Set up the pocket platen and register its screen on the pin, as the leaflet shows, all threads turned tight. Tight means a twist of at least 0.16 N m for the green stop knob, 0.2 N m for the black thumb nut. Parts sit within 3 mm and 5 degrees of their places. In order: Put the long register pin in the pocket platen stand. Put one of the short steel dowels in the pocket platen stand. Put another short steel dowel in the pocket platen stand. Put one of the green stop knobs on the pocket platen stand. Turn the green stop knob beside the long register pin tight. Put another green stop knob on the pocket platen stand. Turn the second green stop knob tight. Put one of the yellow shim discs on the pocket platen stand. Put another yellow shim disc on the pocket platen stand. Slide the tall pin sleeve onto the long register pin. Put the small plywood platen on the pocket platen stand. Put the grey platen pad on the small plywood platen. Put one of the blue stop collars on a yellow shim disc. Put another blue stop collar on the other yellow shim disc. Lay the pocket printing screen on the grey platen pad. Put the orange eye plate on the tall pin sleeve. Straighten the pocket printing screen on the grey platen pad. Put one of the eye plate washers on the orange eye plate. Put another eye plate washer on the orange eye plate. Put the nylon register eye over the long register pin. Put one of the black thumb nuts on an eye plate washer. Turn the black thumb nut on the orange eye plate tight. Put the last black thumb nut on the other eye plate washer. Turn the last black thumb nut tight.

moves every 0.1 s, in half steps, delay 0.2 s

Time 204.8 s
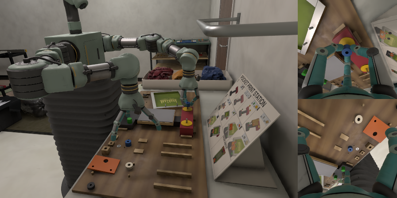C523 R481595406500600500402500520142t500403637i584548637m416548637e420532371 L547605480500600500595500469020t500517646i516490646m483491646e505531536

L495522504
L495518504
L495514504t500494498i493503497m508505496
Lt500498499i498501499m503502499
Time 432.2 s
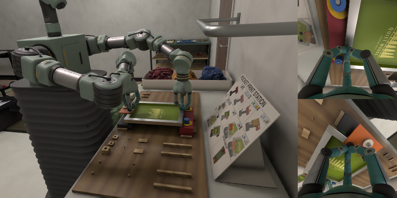C523 R472602467500600501520499598002t500493645i507506642m491506643e462556399 L537606468500600500409500459000t500504646i505495646m495495646e491524517

R496516501t500506497i496497499
Ri494497499m503498499
Rt500507497i494497499m504498498
Rt500508496i493496497m504497497
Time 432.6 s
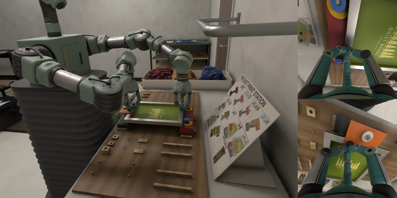C523 R472602467500600500542500591002t500492645i508505642m492505642e462557400 L537606468500600500409500459000t500504646i505495646m495495646e491524517

hold
Rt500502498i498499500m499500500
R497516503500492500500t500490501i507504503m490505504
R497516503500456500500t500482502i514508505m485509505
R496514501500414500500t500481503i516510506m486508504
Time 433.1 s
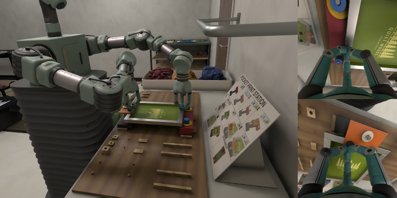C523 R472602467500600500542500591003t500491644i508504641m491505642e462557400 L537606468500600500409500459000t500504646i505495646m495495646e491524517

R496512499500380500500t500482503i519512507
R496510499500362500500t500495501i522513509
R496510499498354501500t500501500i524514510
R494510500498352501500i527514510e506458494
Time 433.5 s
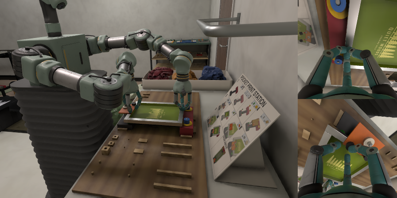C523 R472602467501600501493499600028t500471647i510507639m478513646e463552398 L537606468500600500409500459000t500504646i505495646m495495646e491524517

R494510500498352501500i529513510e506460498
R491512499497358503500t500505500i522508509m503498500e506464498
R490512497497396503500t500505500i515503507m504498500
Rt500505500i513501506m504498500
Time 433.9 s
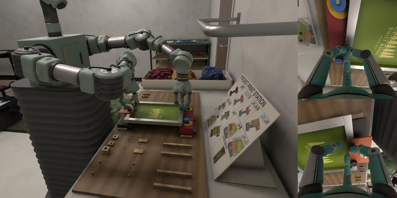C523 R473602468501600501425500566028t500475647i510512640m478513646e464544398 L537606468500600500409500459000t500504646i505495646m495495646e491524517

R493512492t500505500m504498500
R495510493500498500500t500505500m504498500
R497510492500528500500t500505500m504498500
R497510492500558500500t500505500m504498500
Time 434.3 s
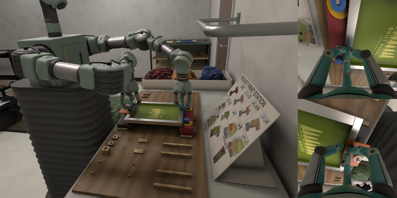C523 R472602468500600500411500545018t500482647i507511639m483510647e465542399 L537606468500600500409500459000t500504646i505495646m495495646e491524517

R497510492500580500500t500505500m504497500
R496510495498592501500t500505500m500499500
R496510495498598501500t500505500
R496510495498598501500t500505499
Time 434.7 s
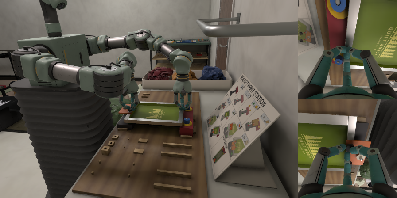C523 R472602468500600501431500573012t500488647i508511639m485508647e464546398 L537606468500600500409500459000t500504646i505495646m495495646e491524517

R494510496500600500500t500504497i508499505m507496497
R495510498500598500500t500511493i498495501m517491491
R495510498500600500500t500518489i489490496m524487485
R496510499499600503500t500518489i488491494
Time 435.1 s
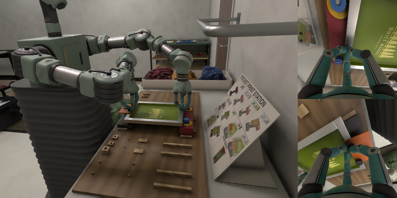C523 R472602467501600501477499597007t500490646i510508640m490505645e463551398 L537606468500600500409500459000t500504646i505495646m495495646e491524517

R494510500499600503500t500515491i491493496m516491489
R494512500499594503500t500511494i492495497m514491491
R492512501499570503500t500512493i491495496m513491490
Rt500512493i492496496m513490490
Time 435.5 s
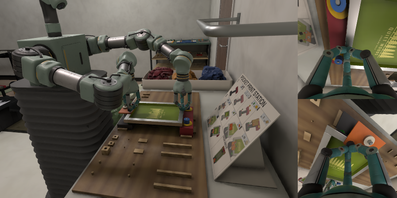C523 R473602467500600500529500596000t500495643i508504639m495505643e462556399 L537606468500600500409500459000t500504646i505495646m495495646e491524517

Rm514490489
Rt500493503i508505507m495500504
Ri507504507m497499504
R493510505
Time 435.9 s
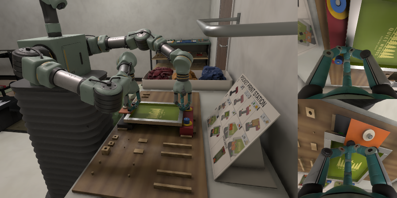C523 R473602467500600500545500589000t500495644i508504640m495505643e462558399 L537606467500600500409500459000t500504646i505495646m495495646e491524517

Rt500488502i510506507m492504501
R492512503500498500500t500478502i520513508m485508500
R494512502500490500500t500477502i524515509
R496510501500454500500t500490500i528517509
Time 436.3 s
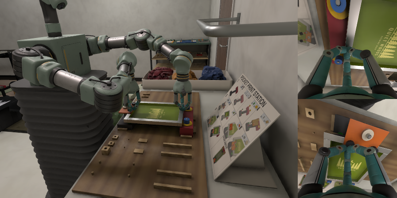C523 R472602467500600500545500589012t500481646i506503639m486508646e462558400 L537606467500600500409500459000t500504646i505495646m495495646e491524517

R497510503498414501500t500501500i531518510
R495510504498380501500i532519510
R494512502498362501500t500503500i533519510
R494512502499354503500i533519510
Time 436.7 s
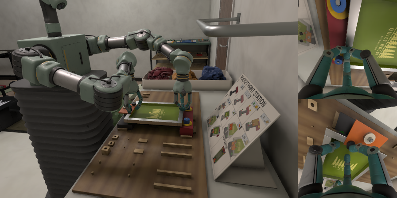C523 R473602467501600500513500599030t500472647i513508640m478513647e463554399 L537606467500600500409500459000t500504646i505495646m495495646e491524517

R494514500499352503500i535518509
R491514499499352503500i536517509
R490516497498358501500t500504500i521506509m504498500
R489516493498396501500t500505500i510498506
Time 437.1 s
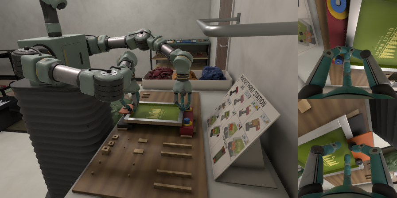C523 R474602468501600501441500581033t500473647i514515642m477513647e464546398 L537606468500600500409500459000t500504646i505495646m495495646e491524517

Rt500505500i508496505m504498500
Rt500505500i508495505m504498500
R499514492498498501500t500505500i509495506m504498500
R500512494497528499500t500505500i509495506m504497500
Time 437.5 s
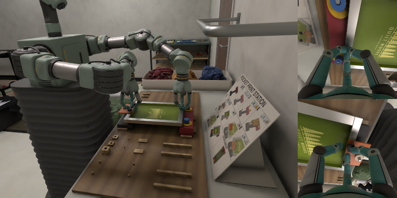C523 R472602468500600501412499548022t500479647i507514640m482511647e465541398 L537606468500600500409500459000t500504646i505495646m495495646e491524517

R501512496497558499500t500505500m502499500
R502512495499580498500t500505500i509495506m500500499e492544496
R502514495500592500500t500505500m500500499
R502514495500598500500t500505500
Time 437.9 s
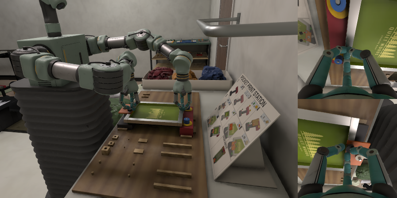C523 R472602468500600500425500566015t500486647i507512641m484510647e464543398 L537606468500600500409500459000t500504646i505495646m495495646e491524517

R501514497499600498500t500505500i507496505
R501514497497600499500t500505500
R501516497497598499500t500501500
R501516497498598501500t500504497i504498502m505497498
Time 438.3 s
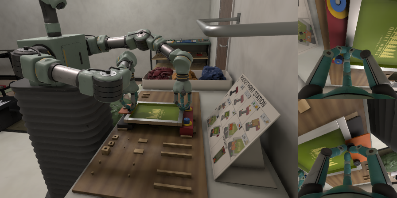C523 R472602467500600501467499594011t500491647i509509642m483510646e463549398 L537606468500600500409500459000t500504646i505495646m495495646e491524517

R501516497498600501500t500506496i501498501m507496497
R501516497498600501500
R499514498497596499500
R500516500497572499500t500505498i498499502
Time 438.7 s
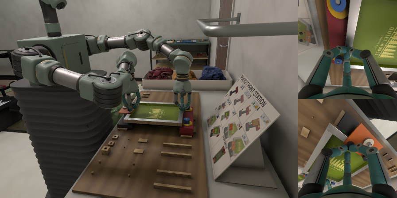C523 R472602467499600501518499598007t500492646i512507642m489507644e462555399 L537606468500600500409500459000t500504646i505495646m495495646e491524517

R500516500t500506498i496499501m502499499
Rt500507497i493499500m503498499
Rt500508496i491499499m504498498
hold
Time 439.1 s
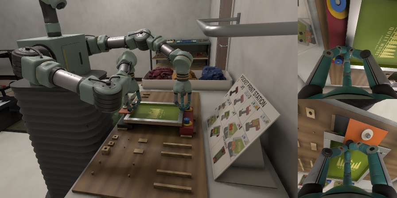C523 R473601467500600501546500589007t500492646i516505643m491505643e462557399 L537606468500600500409500459000t500504646i505495646m495495646e491524517

Rt500510495i489498498m504498498
Ri489497498m503498498
Rt500503497i493500500m498500500
R498518501500492500500t500491499i501504502m490505503
R496518501500456500500t500484500i507507504m484509505
R496516501498414501500t500482501i508509505
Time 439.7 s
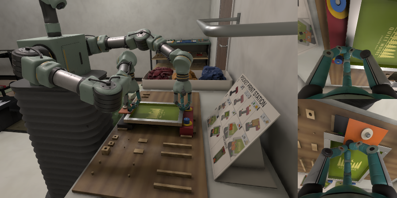C523 R473601467500600501547499588006t500491646i516504642m493504642e462557400 L537606468500600500409500459000t500504646i505495646m495495646e491524517

R498514501497382499500t500485501i511511506
R498512501497364499500t500495501i513513508
R496512501499356498500i516513508
R494512500500352500500t500502500i519513509
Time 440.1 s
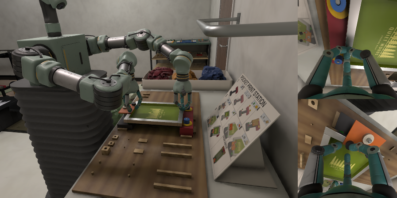C523 R473602467500600501507499600029t500472646i513507640m478512647e463552399 L537606468500600500409500459000t500504646i505495646m495495646e491524517

R492512501498350501500i522513510
R492512501498358501500t500505500i517508509m504498500
R491512499498396501500t500505500i513503507m505497500
Rt500505500i513501506
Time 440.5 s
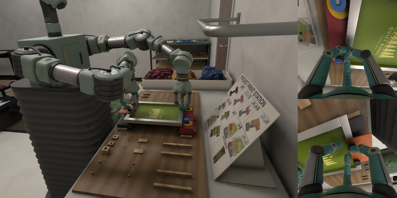C523 R473602468500600501435500576029t500474647i511512641m478513647e465544398 L537606468500600500409500459000t500504646i505495646m495495646e491524517

Rt500505500m505497500
R495512493498498501500t500505500i514501506m505497500
R496512495498528501500t500505500m505497500
R496510495498558501500t500505500m505497500
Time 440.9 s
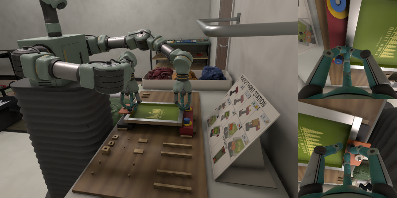C523 R472602468500600501413500550019t500481647i507512640m484509647e465542399 L537606468500600500409500459000t500504646i505495646m495495646e491524517

R496510495500580500500t500505500m501500499e492542496
R496510495500592500500t500505500m500500499e490550497
R496510495500596500500t500505500
R496510495498598501500t500505500
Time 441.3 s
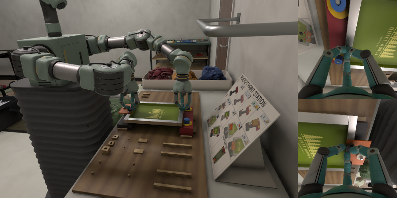C523 R472602468500600501431499572012t500487647i509510640m486508647e464545398 L537606468500600500409500459000t500504646i505495646m495495646e491524517

R497512497498598501500t500504498i507500505m505497498
R495512498498600501500t500511494i497495501m515491492
R496512499498600501500t500517488i489491495m522487485
R496512499500600500500t500518488i487491494m519489486
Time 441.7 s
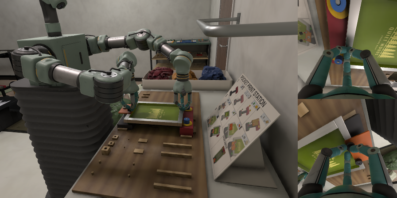C523 R472602468500600501475499597009t500490647i511508640m489507646e463551399 L537606468500600500409500459000t500504646i505495646m495495646e491524517

R494512502498598501500t500517490i488493495m516490489
R494512502500594500500t500513493i490494496m514491490
R493510505500570500500
R493510505t500513492i491495495m514490489
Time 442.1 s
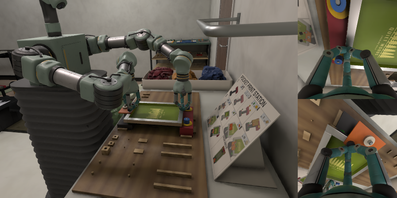C523 R473602467500600500527500596000t500495643i507504639m496505642e462556399 L537606468500600500409500459000t500504646i505495646m495495646e491524517

Rt500514492i490495495m515489489
Rt500515491i489495494m516489488
hold
Rt500499503i506505507m497500504
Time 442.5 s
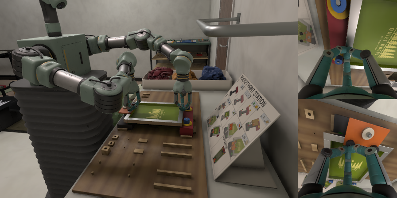C523 R473602467501600500549499587000t500495644i507503639m496504642e462558400 L537606467500600500409500459000t500504646i505495646m495495646e492524517

Rt500489503i509506507m488505504
R492512507499498503500t500478502i516510507m482508503
R491512505499490503500t500477501i519512507
R493510505499460503500t500480500i523515508
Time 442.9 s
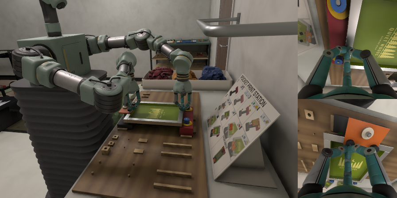C523 R473602467501600500550499587003t500490645i507503640m489507646e462558400 L537606467500600500409500459000t500504646i505495646m495495646e491524517

R495508504501424502500t500496500i527516510
R495508504501394502500t500503500i528517510
R494510502500378500500i530517511
R494510502498370501500i531517510
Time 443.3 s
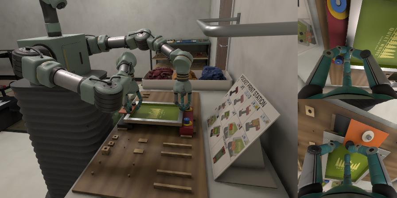C523 R473602467500600500529500596030t500470646i511507639m477513647e463555399 L537606467500600500409500459000t500504646i505495646m495495646e491524517

R492512501498374501500t500503501i518509510m504498500
R490512502498408501500t500504500i514505507
R489514500499446503500t500505500i512503506m504498500
R493514498499478503500t500505500i513502506m505498500
